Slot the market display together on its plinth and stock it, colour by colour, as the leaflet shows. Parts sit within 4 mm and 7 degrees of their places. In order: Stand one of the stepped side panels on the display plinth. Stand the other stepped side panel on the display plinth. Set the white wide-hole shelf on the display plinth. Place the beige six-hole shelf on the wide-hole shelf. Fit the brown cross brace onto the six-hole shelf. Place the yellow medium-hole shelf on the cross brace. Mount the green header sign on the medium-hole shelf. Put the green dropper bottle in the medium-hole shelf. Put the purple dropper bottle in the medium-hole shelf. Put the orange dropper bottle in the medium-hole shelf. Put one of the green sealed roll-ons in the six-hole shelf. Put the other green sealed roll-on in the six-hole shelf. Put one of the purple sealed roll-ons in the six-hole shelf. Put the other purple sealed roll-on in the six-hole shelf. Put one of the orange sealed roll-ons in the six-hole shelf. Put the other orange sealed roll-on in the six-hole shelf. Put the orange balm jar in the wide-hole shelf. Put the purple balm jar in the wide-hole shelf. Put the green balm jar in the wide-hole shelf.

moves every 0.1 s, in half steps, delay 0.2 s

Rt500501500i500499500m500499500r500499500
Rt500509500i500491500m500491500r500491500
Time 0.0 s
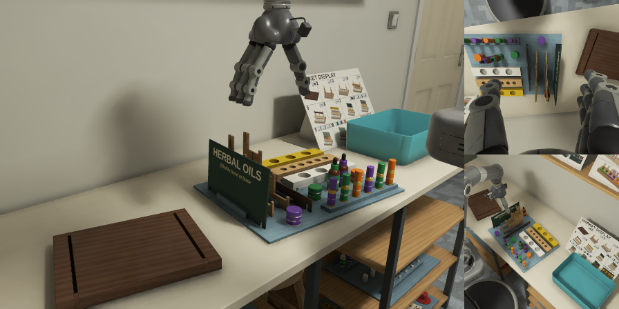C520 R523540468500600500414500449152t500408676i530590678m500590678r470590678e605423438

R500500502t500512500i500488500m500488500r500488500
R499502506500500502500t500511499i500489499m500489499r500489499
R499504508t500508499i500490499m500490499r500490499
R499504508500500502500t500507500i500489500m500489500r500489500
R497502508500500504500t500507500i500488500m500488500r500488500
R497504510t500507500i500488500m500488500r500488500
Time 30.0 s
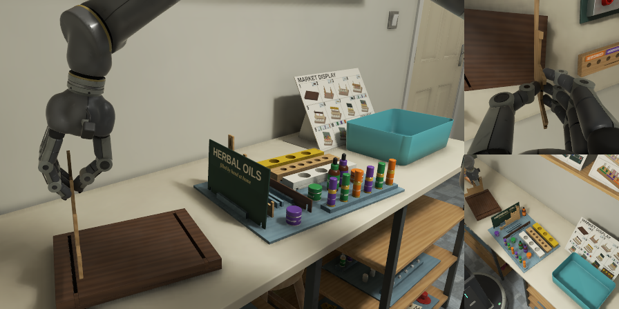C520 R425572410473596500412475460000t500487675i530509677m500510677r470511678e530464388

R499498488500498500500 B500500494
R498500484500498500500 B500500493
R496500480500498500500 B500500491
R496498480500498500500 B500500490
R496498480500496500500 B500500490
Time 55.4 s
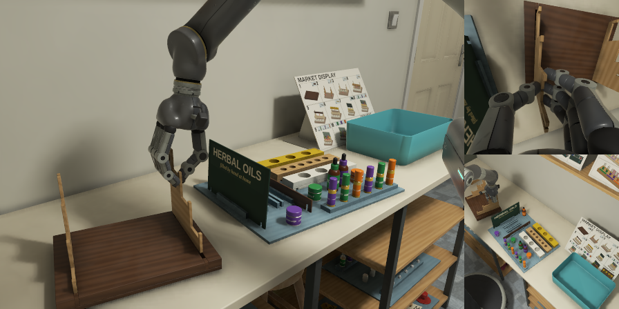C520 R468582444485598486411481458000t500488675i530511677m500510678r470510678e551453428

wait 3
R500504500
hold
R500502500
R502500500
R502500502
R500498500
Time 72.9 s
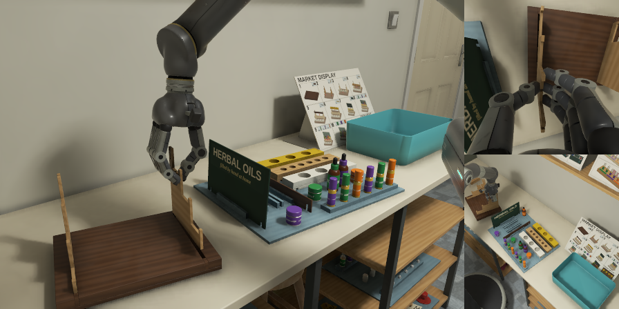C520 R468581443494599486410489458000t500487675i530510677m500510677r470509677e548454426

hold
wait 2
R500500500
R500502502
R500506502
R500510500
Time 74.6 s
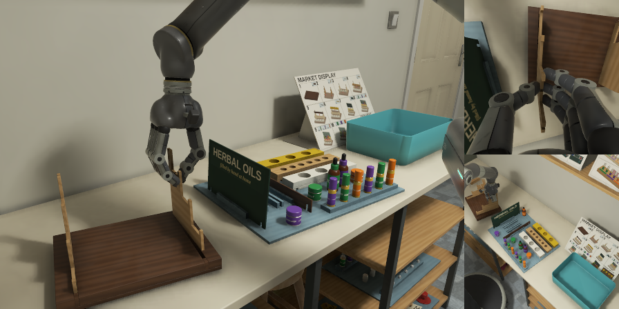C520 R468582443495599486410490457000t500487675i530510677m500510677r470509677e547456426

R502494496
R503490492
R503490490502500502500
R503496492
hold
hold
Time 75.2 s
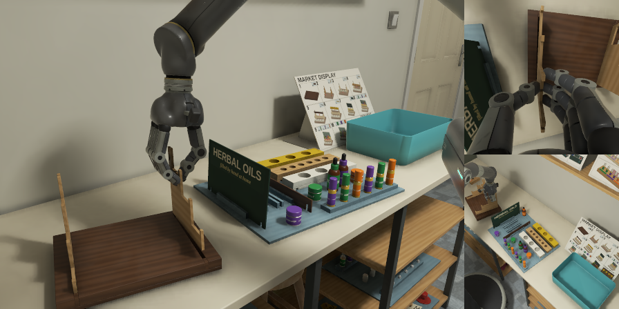C520 R469580441494599487410489457000t500487675i530510677m500510677r470509677e548454425

hold
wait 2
R502502502
R502504502
R500506500
R500510500
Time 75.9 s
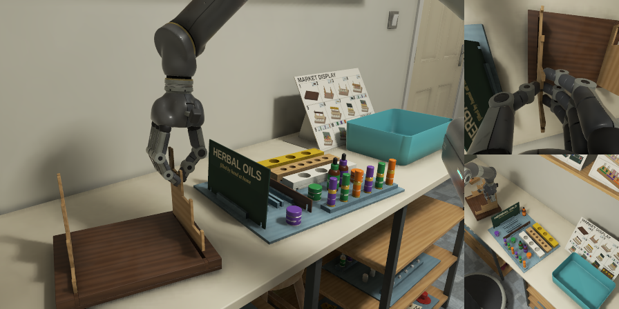C520 R469581441495599487410489457000t500487675i530510677m500510677r470509677e548453425

R500510500
R500510502
R498506504
R498506504502500500500
R500504500504500502500
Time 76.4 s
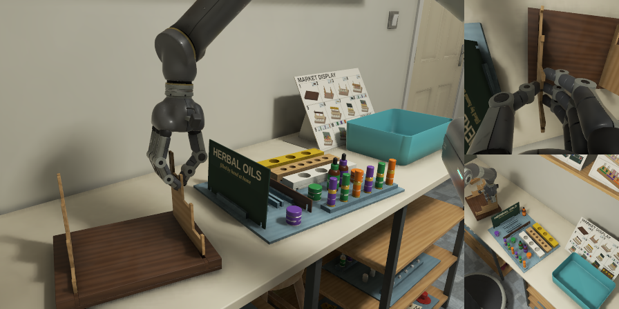C520 R469583442495599487410489457000t500487675i530510677m500510677r470509677e547455425

R501506494504500502500
R503506494504500502500
R503508494504500502500
R503508494504500502500
R503508494
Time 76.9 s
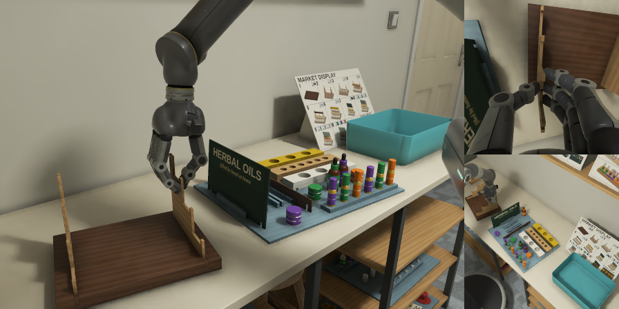C520 R469585441494599490410490457000t500487675i530510677m500510677r470509677e546454424

R502508496502500502500
hold
hold
hold
Rt500518491i500489495m500489495r500489495
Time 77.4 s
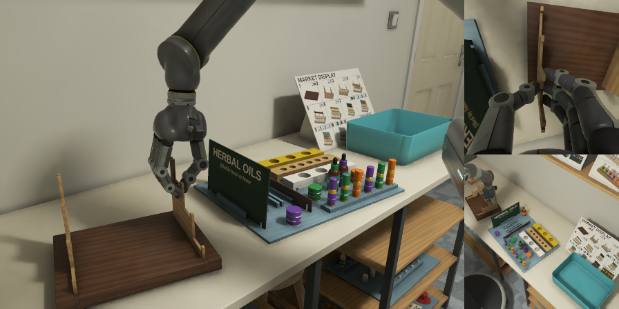C520 R469587440492599493410490457000t500487675i530510677m500510677r470509677e546453423

R500500500t500506498i500496499m500496499r500496499
R500498500t500499500i500501500m500501500r500501500
R500496500t500498500i500502500m500502500r500502500
R500486500t500497500i500503500m500503500r500503500
R500470500t500496500i500504500m500504500r500504500
R502454502500502500500t500487499i500513500m500513500r500513500
R504444504500508498500t500480500i500520501m500519500r500519500
R515430512500516498500t500480500i500520501m500520500r500520500
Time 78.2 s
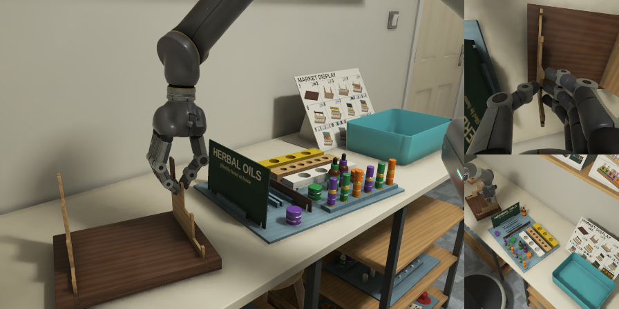C520 R469583440492599493410490457007t500483676i530514677m500513678r470513678e547452422

R529422523500524498500m500514500r500515500
R548430537502530498500t500493500m500508500
R563446545502534496500
R574466554500532496500
R579480560500530498500
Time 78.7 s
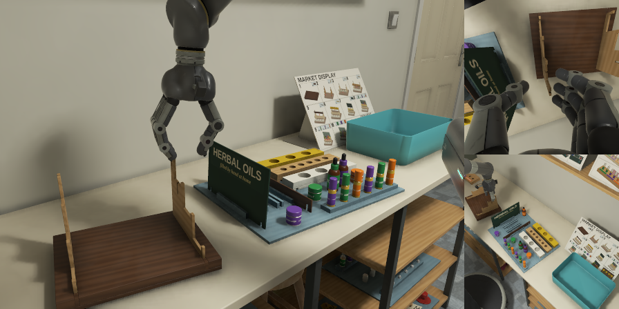C520 R474566444492600494405491470048t500463676i530535678m500534678r470534678e557440417

R583490561500530498500
R583496561500528498500
R581504562502526498500
R581508562502526498500
R583512561502526498500
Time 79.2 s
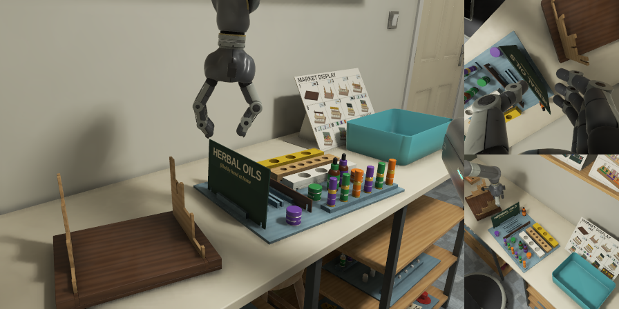C520 R495559460492600497400492500052t500462676i530536678m500536678r470537678e569433417

R583514561500524498500
R581518562500522500500
R579518562502522500500
R583520561502524498500
R581522560502524500500
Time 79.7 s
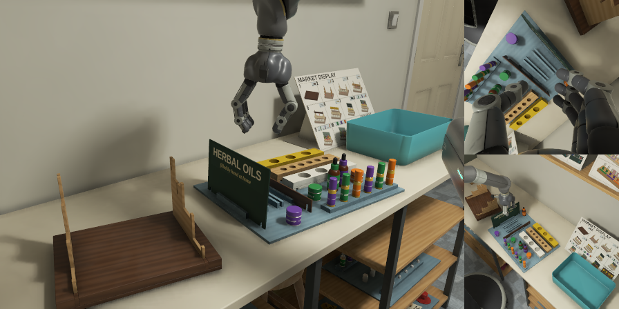C520 R518562477493600500403493524052t500462676i530536678m500536678r470537678e576432421

R581524560502524500500
R581524560502522500500
R579528560502524500500
R579532560502526500500
R579536558502526500500
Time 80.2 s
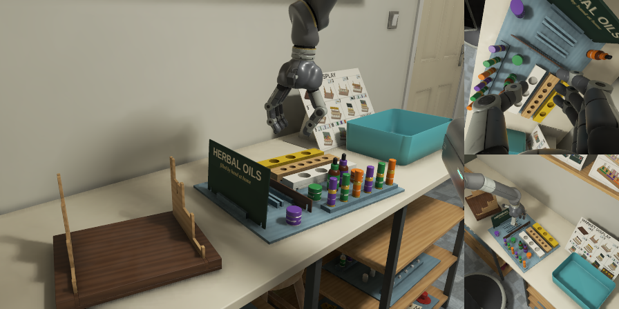C520 R541568494493600503411493545052t500462676i530536678m500536678r470537678e582435429

R575540556502526502500
R572548552502526502500
R570556551502528502500
R559566544502528502500
R548572535502526502500
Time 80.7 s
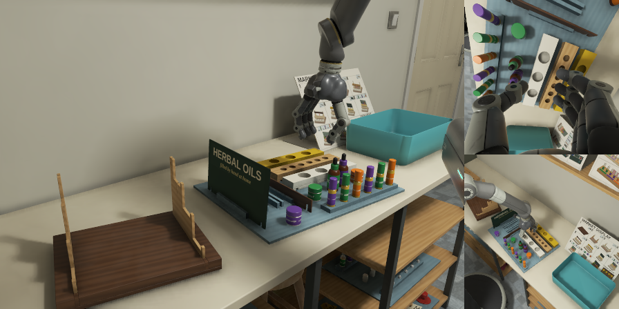C520 R564580512494600505427492568052t500462676i530536678m500536678r470537678e587442440

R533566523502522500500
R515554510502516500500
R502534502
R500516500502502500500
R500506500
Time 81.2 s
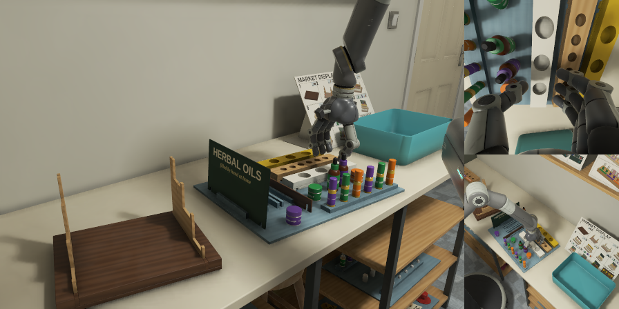C520 R575598521494600507444491582052t500461676i530536678m500536678r470537678e588454452

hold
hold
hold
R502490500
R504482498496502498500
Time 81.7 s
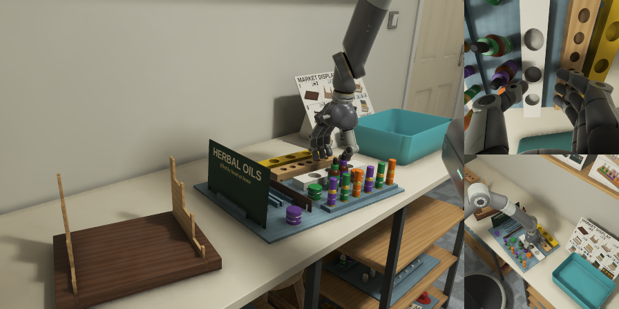C520 R576600521494600508445490583052t500461676i530536678m500536678r470537678e588455453

R510492497493502495500
R512506497493502495500
R508514497494500497500
R504512498
R500506500500500498500
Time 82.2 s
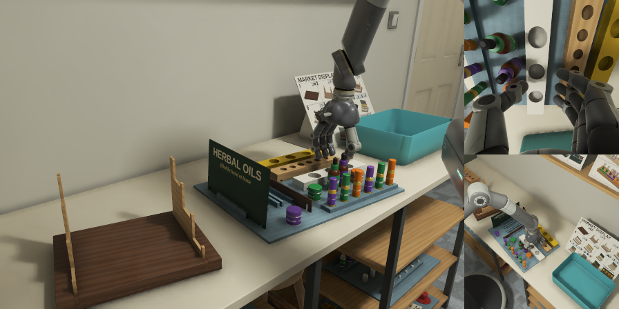C520 R578599520497600503446496584052t500461676i530536678m500536678r470537678e587455453

hold
hold
hold
R502494500498500502500
R500486500494500503500
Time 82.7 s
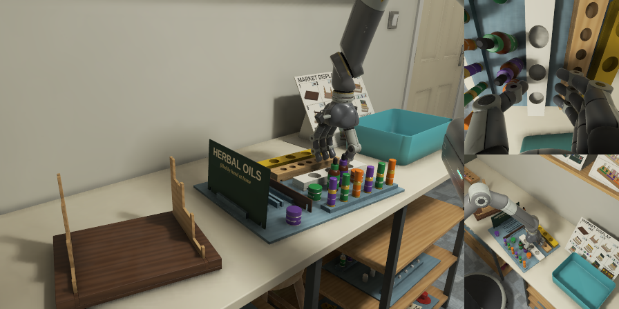C520 R578601520498600503445497584052t500461676i530536678m500536678r470537678e586457453

R500486498492500505500
R500490496492500505500
R502494496492500505500
R502498496494500505500
R501502494494500503500
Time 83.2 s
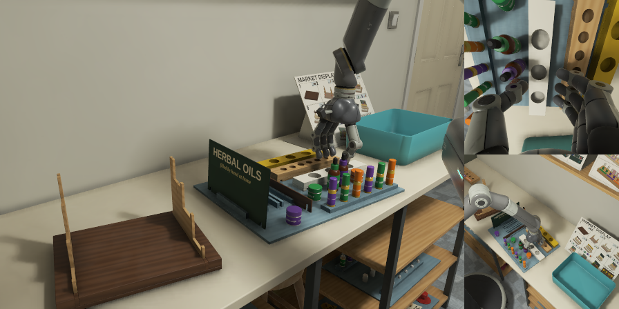C520 R578598519495600497445499584052t500461676i530536678m500536678r470537678e588456454

R501504494492500503500
R500506496492500505500
R500508500492500505500
R500510500
R500508500498500502500
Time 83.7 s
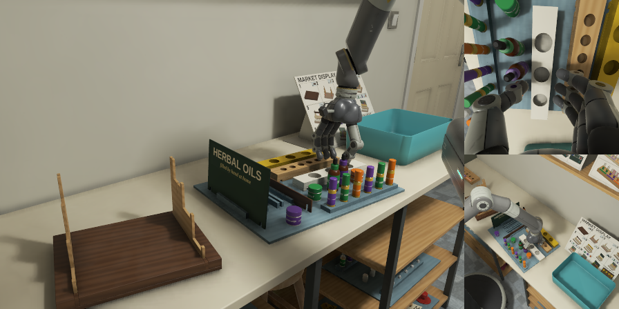C520 R578599518491599491445503584052t500461676i530536678m500536678r470537678e591458456

hold
hold
hold
hold
R500516498
R502530498
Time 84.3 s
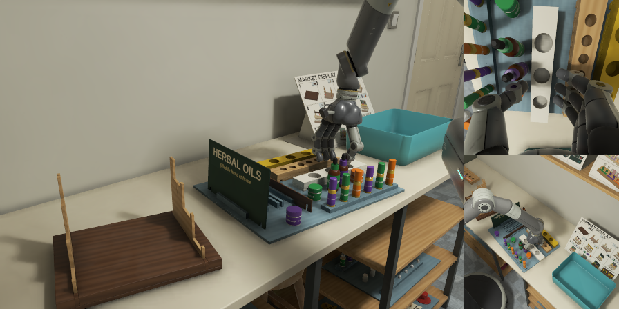C520 R578600518490599489445503584052t500461676i530536678m500536678r470537678e592460457

R500538500
R500536500
R500528498
R500516500
hold
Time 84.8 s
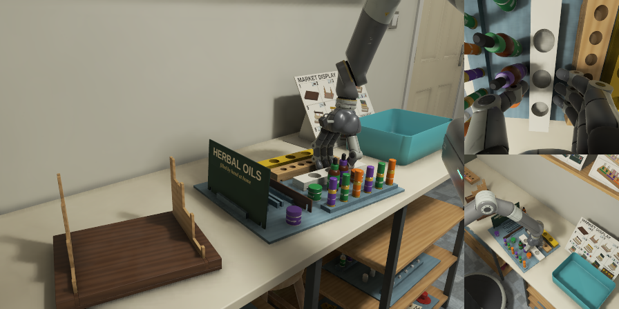C520 R578608518490599489445504583052t500462676i530536678m500536678r470537678e592465460

hold
Rt500504500i500495500m500496500r500497500
Rt500505500m500495500r500496500
Rt500505500i500494500
Rt500501500i500499500m500496500r500496500
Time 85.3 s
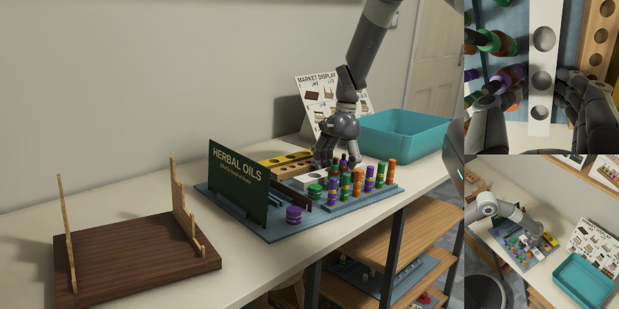C520 R578610518490599490445503584051t500462676i530536678m500536678r470536678e592466461

Rt500500499m500501500r500496500
Rt500506499i500496499m500498500r500498500
Rt500518495i500490497m500492498r500494498
Rt500528491i500485496m500486497r500488497
R500498500t500529489i500483495m500485496r500486496
R500484500t500529490m500484496r500485497
R498466500t500528490i500483495r500485496
R498440498500502500500
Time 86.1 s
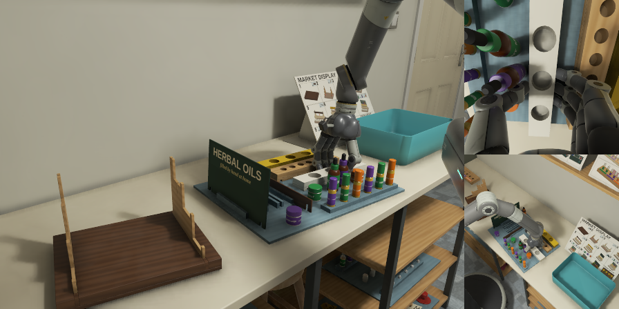C520 R578609518490599489445503584042t500467675i530532678m500532678r470532677e592466461

R495418494
R493402491
R487396487498502500500
R478398480
R469404471498502498500
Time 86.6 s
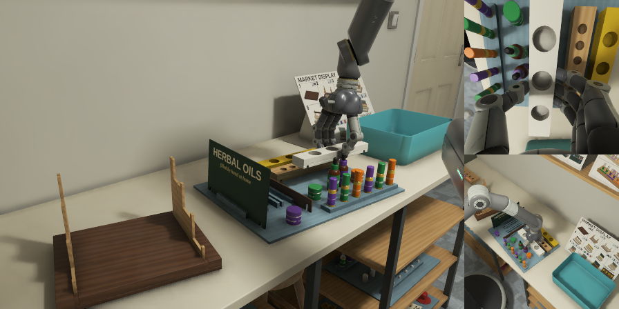C520 R577592517490599490446503584042t500467675i530532678m500532678r470532678e592454453

R457414458
R446426448498502500500
R437446438
R430464433498502500500
R424476430
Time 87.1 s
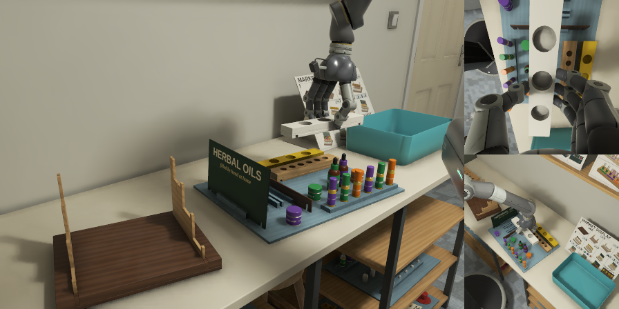C520 R567567507490599490448503585042t500467675i530532678m500532678r470532678e590438437

R424484428
R424488426500502500500
R424488426
R424486428
R426486428498500500500
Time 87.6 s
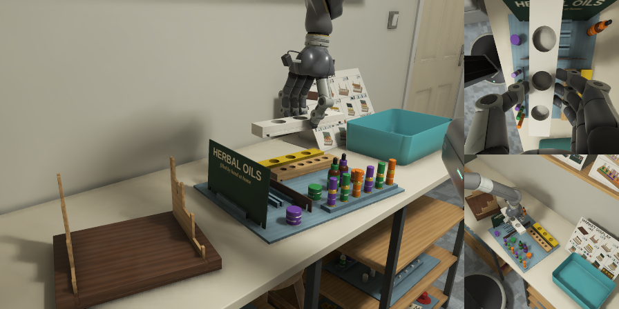C520 R545560486490599490450503586042t500467675i530532678m500532678r470532678e584431423

R426488428498502500500
R424488428
R424486426
R424486426
R424486428498502502500
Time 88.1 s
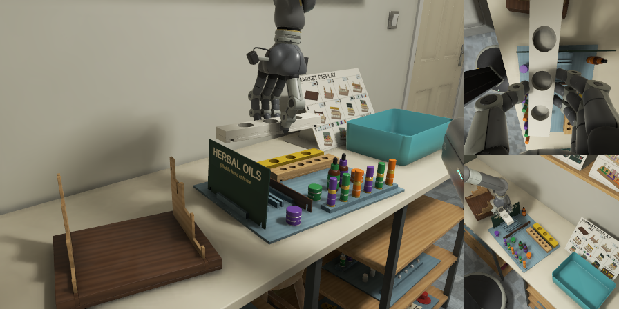C520 R524557465490599490451504587042t500467675i530532678m500532678r470532678e579427413

R424488428
R426488428
R426488428500502500500
R424488428
R424486428
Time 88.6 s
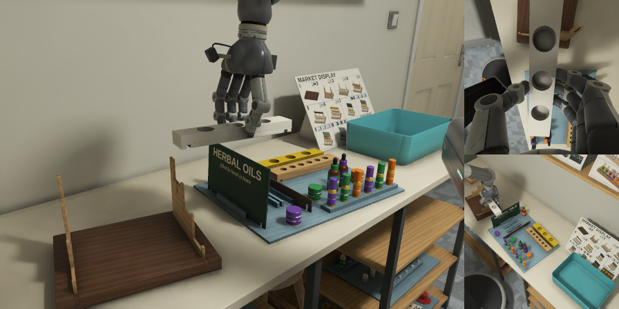C520 R505554447489599490451504587042t500467675i530532678m500532678r470532678e574426405

R424486426
R426488426500502502500
R426492428
R426496428
R428516431498502502500
